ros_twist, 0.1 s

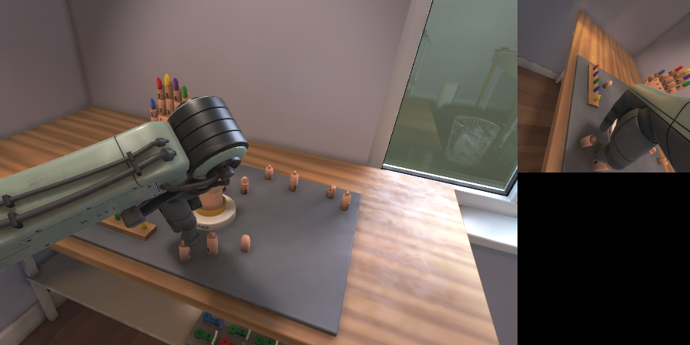R 471 -126 834, 15 -8 -99, 44 90 0, 11, tips 20 35 148, 21 78 149, 8 52 90, -14 49 79. Base. Camera 143 -391 1206, 79 32 -52, 40 -91 6

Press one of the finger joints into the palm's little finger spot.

twist: {linear: {x: -0.001, y: 0.000, z: -0.061}, angular: {x: 0.00, y: 0.00, z: 0.05}}
gripper: {position: 0.015}
thumb: {thumb_x: 0.000, thumb_y: 0.000, thumb_z: 0.000}
index: {index_x: 0.000, index_y: 0.000, index_z: 0.000}
middle: {middle_x: 0.000, middle_y: 0.000, middle_z: 0.000}
ring: {ring_x: 0.000, ring_y: 0.000, ring_z: 0.000}
cmd_vel: {linear: {x: 0.000, y: 0.000}, angular: {z: 0.00}}
